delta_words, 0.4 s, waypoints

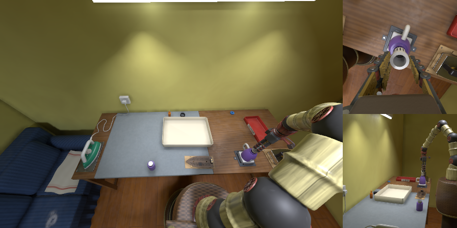R 607 743 331, 0 100 0, 90 0 44, 43. Base. Camera 968, 0 77 64, 100 0 0

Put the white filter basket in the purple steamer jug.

R left 1 down 31 near 1 close 5 B500500500
